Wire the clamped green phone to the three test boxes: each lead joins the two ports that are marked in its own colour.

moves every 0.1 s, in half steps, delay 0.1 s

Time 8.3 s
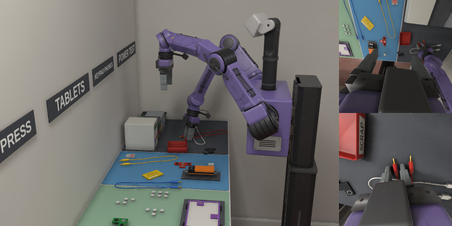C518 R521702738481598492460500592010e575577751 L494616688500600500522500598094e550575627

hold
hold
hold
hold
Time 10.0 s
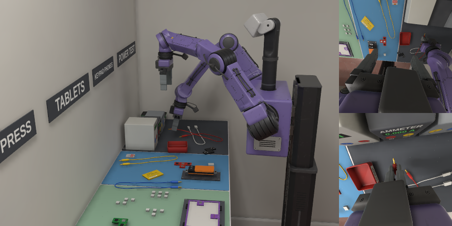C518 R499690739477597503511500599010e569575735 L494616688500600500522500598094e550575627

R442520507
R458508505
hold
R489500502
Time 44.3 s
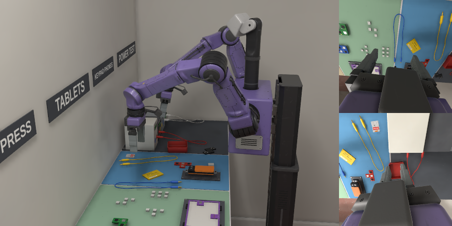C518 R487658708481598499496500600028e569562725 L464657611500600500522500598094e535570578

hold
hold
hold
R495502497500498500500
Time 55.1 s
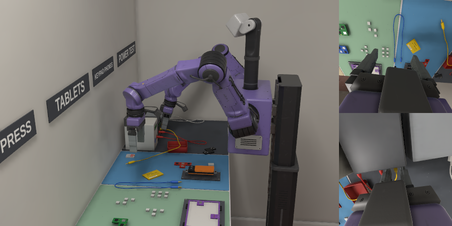C518 R490688750476597503513501599027e570594780 L465657611500600500522500598094e535570578

R525448399500482500500e496466473
R514468367501476498500e462462455
R505484346501472498500e439462440
R501492337499470497500e424466430
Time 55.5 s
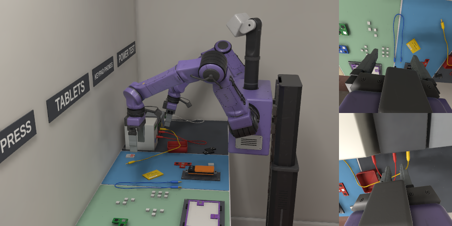C518 R493681734476597501503500600027e568588775 L465657611500600500522500598094e535570578

R500494331498470499500e422470423
R500494331498470499500e422474416
R496494331498468499500e421482410
R489494331498468499500e420492408
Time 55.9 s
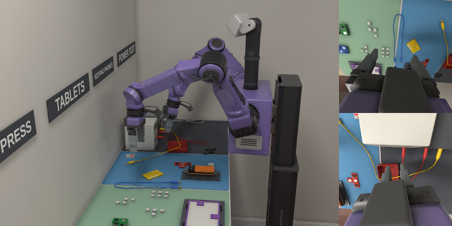C518 R494680709477597498488500599027e556584763 L465657611500600500522500598094e535570578

R470496337498466499500e416508407
R446496348498464499500e412526409
R412500369498464499500e410546415
R386502390498464499500e410566422 L500500500
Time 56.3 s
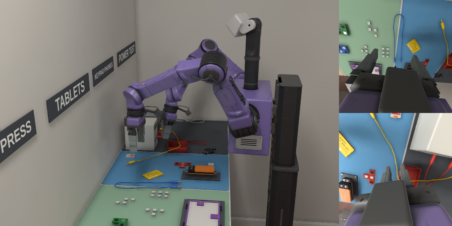C518 R488679686479598494471499596027e543586748 L465657611500600500522500598094e535570578

R363508413498466499500e413584429
R352516429498468499500e417596430
R355530443497470501500e424604427
R365544453499472502500e434610426
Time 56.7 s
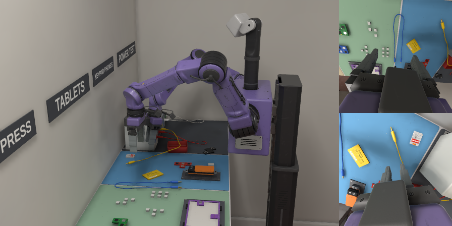C518 R468681674482598490455500589027e531599737 L465657611500600500522500598094e535570578

R390552462499476502500e451600433
R417550473499480502500
R448538484
hold
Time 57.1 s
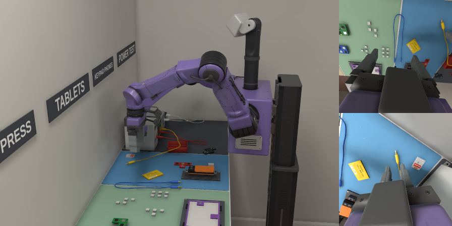C518 R454688668484598488445501583027e524612728 L465657611500600500522500598094e535570578

hold
hold
hold
hold
hold
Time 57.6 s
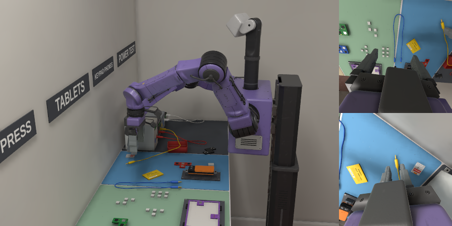C518 R452690668483598488444501583027e524614727 L465657611500600500522500598094e535570578

R496518502
R496538502502500501500
R496556502
R496562502
R498556503
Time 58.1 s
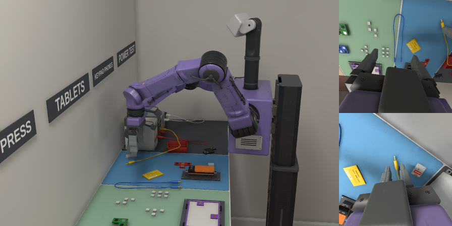C518 R451696668482598488444500583027e523617725 L465657611500600500522500598094e535570578

R499546502
R499528502
R500516500
hold
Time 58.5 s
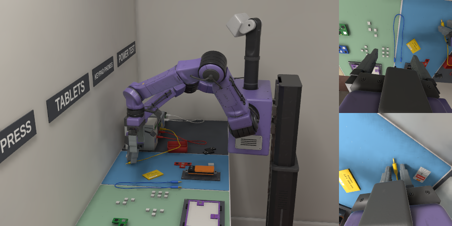C518 R451702668482598488444500583027e522620725 L465657611500600500522500598094e535570578

R500502500500500500473
hold
hold
hold
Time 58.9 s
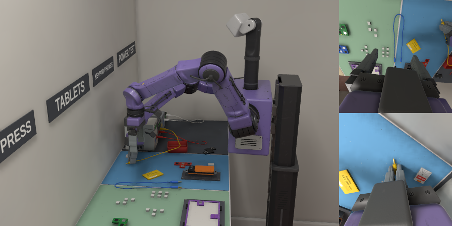C518 R451702668482598488444500583010e522620725 L465657611500600500522500598094e535570578

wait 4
R500472500500502500500
R504446501500504500500e505472511
R516414506500508500500e513444523
R535400512500510500500e520426538
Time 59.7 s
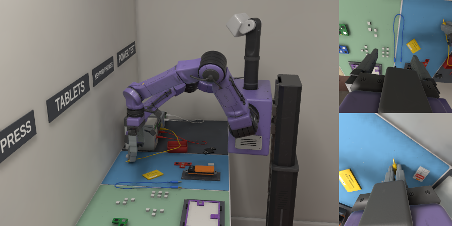C518 R452695669482598489446500584010e523617726 L465657611500600500522500598094e535570578

R573410525500516500500e535404560
R608430537500518500500e549392574
R637454547500522500500e562390583
R652468557500524500500e573394581
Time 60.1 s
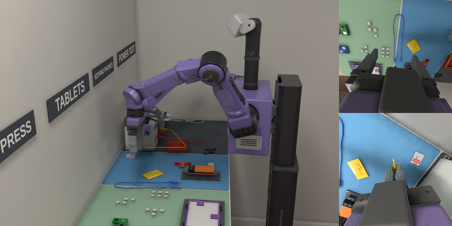C518 R466684674480597490454499589010e529602735 L465657611500600500522500598094e535570578

R654478568499526497500e582404579
R650484582499528497500e589414579
R633490604499528497500e593430584
R615494623501528498500e599448593
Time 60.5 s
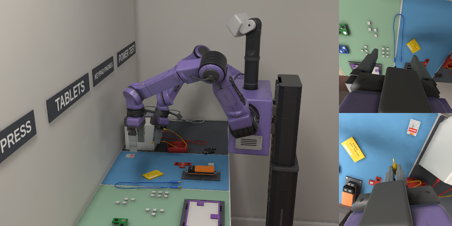C518 R485681684478597492465500594010e541588748 L465657611500600500522500598094e535570578

R588498641500528500500e599470600
R568502654500528500500e601490604
R549506663500528500500e600506606
R540508667501526498500e604520604
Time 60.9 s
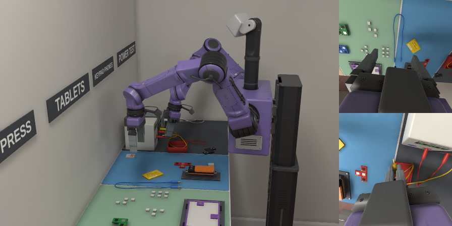C518 R497681709477597495480500598010e556584763 L465657611500600500522500598094e535570578

R534510668501526498500e607530599
R533510669501526498500e612540592
R530510670500526500500e614550584
R530510670502526501500e617558577
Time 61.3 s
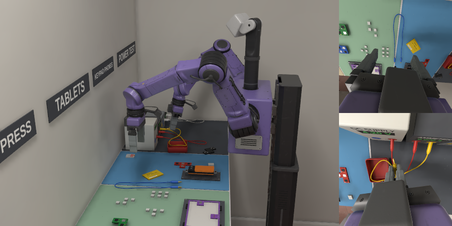C518 R501682734476597498493500600010e572590778 L465657611500600500522500598094e535570578

R530510670502526501500e617564567
R526516665502526501500e605572556
R513530646501524498500e569566541
R494546619501522498500
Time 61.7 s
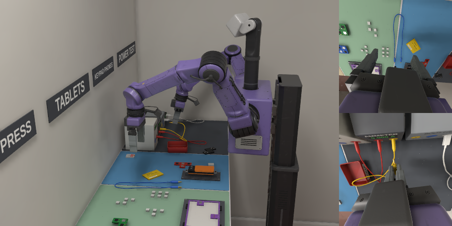C518 R504683755475597501505500600010e589600788 L465657611500600500522500598094e535570578

R473554583501518498500
R457552553503514499500
R448538528
R447522515
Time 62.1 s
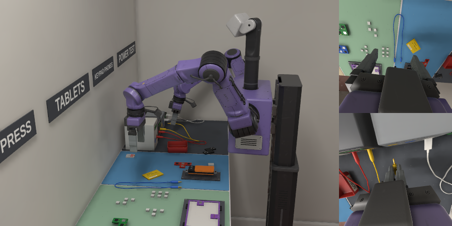C518 R498692766477597504513500599010e584602788 L465657611500600500522500598094e535570578

R458508508
hold
R489500502
hold
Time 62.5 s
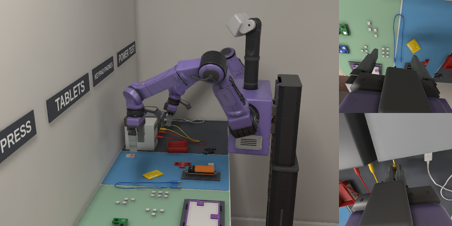C518 R494692767476597504513499599010e579601787 L465657611500600500522500598094e535570578

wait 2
R494500498
R488500499
R483500500
R480500501
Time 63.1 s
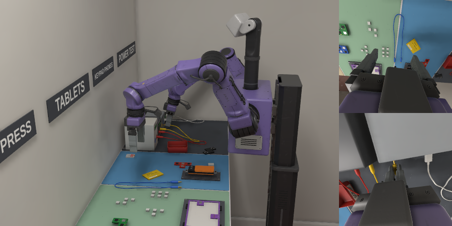C518 R493692767476597504513499599010e577601786 L465657611500600500522500598094e535570578

R479500503
R479500503
R474500502
R472500503
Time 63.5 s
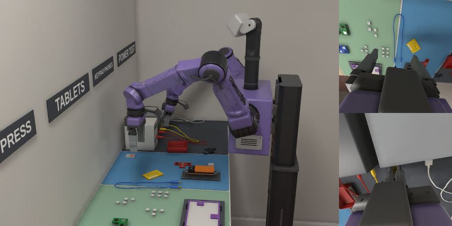C518 R491692767477597504513499599010e575600785 L465657611500600500522500598094e535570578

R468500505e481506497
R465500505
hold
R479500503
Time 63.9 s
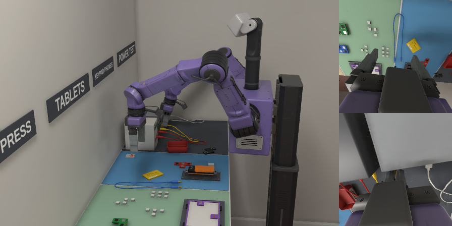C518 R490692767479598504514499599010e572601785 L465656611500600500522500598094e535570578

R490500501 L493504500
R501500498
R503500499
hold
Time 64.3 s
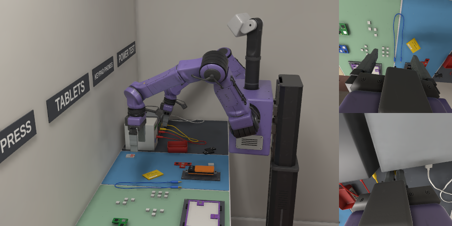C518 R490692767478597504514499599010e574601785 L465657611500600500522500598094e535570578

R503500499
hold
hold
R503500499499500502500 L499500502
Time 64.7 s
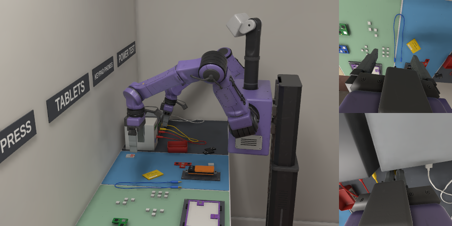C518 R490692767477597504514499599010e574601785 L465657611500600500522500598094e535570578

hold
hold
R503498499500500500517 L497500479
R506494499 L491498453
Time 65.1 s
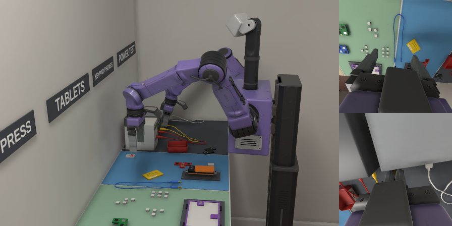C518 R490693767476597504514500599024e575601786 L464657611500600500522500598094e535570578

R514474497 L484498417
R522452488500496500500 L476498392
R526438462500478500500e543494507 L473498378e507524442
R522436431500454500500e533496505 L474498377e506526444
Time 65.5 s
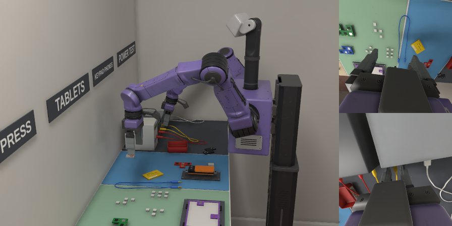C518 R492687766476597503512500599027e579600786 L462657598500600500522500598094e536572572

R509454397500430500500e504500501 L479498392e504526452
R494470376500412500500e473500494 L482500413
R485486362499402502500 L487502443
R481492357499398502500
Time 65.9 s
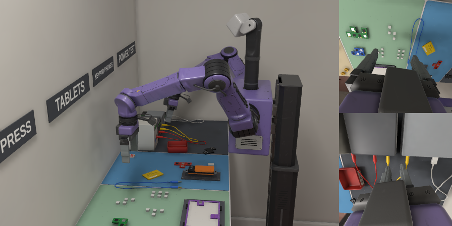C518 R493681749476597494473499596027e578600786 L459656583500600500522500598094e537576566

R482494355498396503500 L496500488
R483494353498396503500
R483496353496396502500e414508466
R483496353497396501500e406514461 L500500500
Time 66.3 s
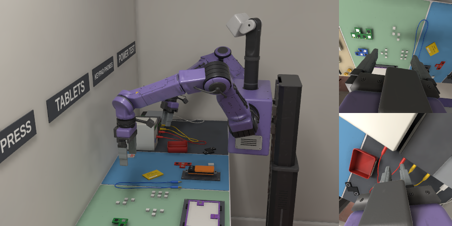C518 R491680728482597482428499569027e567599781 L458656581500600500522500598094e537576565

R483496353496394499500
R485494355496394499500
R486494356494394501500
R486494356494396501500
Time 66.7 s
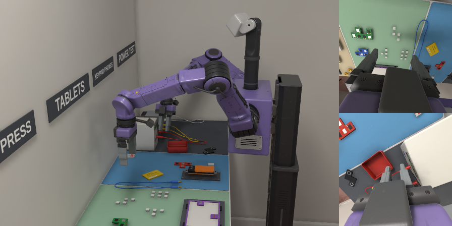C518 R489680709493597475404500528027e552601773 L458656581500600500522500598094e537576565

R486496356496396499500e400534416
R485496357496396499500e401540404
R487496358496396499500e406542393
R487494361496396499500e412546383
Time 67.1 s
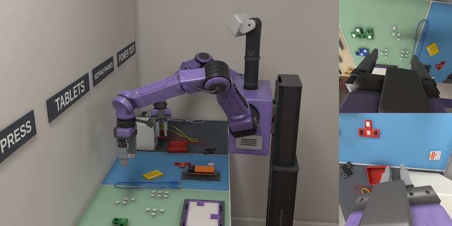C518 R486679686509596474405501468027e537606760 L458657581500600500522500598094e537576565

R487494361496396499500
R486494363497396498500
R486496367497400498500
R487496376497406498500
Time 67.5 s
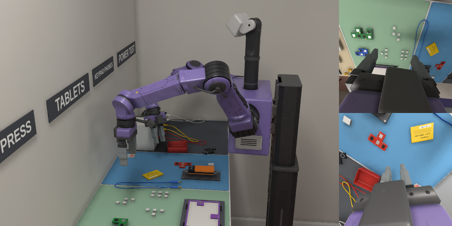C518 R485678668522596480430501429027e526613739 L458657581500600500522500598094e537576565

R489496394498420499500
R493496418497436501500
R494498448499458502500
hold
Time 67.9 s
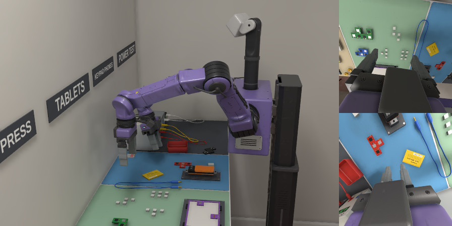C518 R483678651529595490468500405027e523617719 L458657581500600500522500598094e537576565

hold
hold
R500498500500500500500
hold
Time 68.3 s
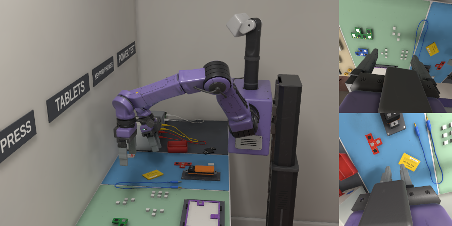C518 R483678650529595491471500404027e523618717 L458657581500600500522500598094e537576565

hold
R500500500 B500500501
B497500510
B491500527
L502498497 B484499547
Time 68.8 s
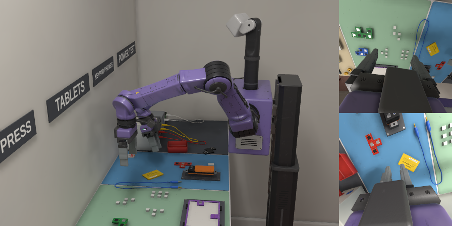C518 R484678647530595492474500404027e523618714 L461657578500600500519500598094e540576563

R506498494 L507498493 B480499561
R507496493 B478499567
B479499563
B483499553
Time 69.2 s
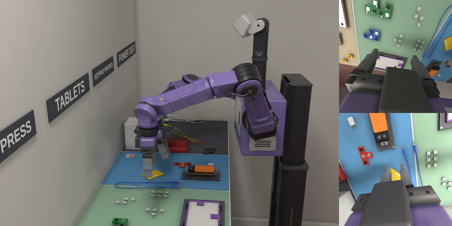C518 R497678625530595498491500400027e522618699 L486657553500600500502500600094e566576554

B489500535
R495502504 B495500515
R494502506 L494500506
L494500506
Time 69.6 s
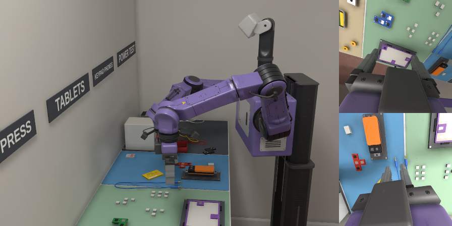C518 R501678619531595500497500400027e523618694 L496657546500600500496500600094e576576551

hold
hold
hold
hold
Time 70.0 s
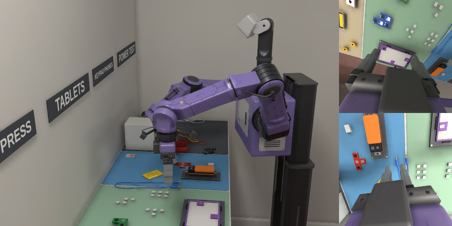C518 R501678619531595499497500400027e523618694 L495656547500600500496500600094e575576551

hold
hold
hold
R500504500
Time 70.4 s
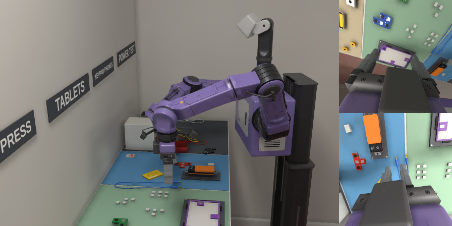C518 R501678619531595499497500400027e523618694 L495656547500600500496500600094e575576551

R500524500
R503548499
R503566499
R503568499
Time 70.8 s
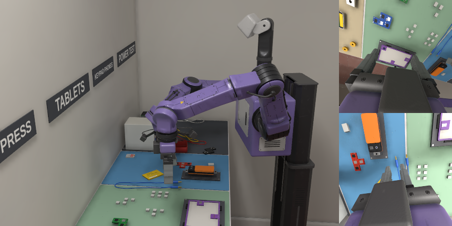C518 R502684619531595500497500400027e522620694 L495656547500600500496500600094e575576551

R503552499
hold
hold
hold
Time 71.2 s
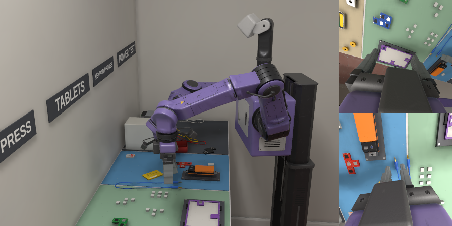C518 R502689619531595499497500400027e522623694 L495656547500600500496500600094e575576551

hold
hold
R497520501
R497538501
R496556499
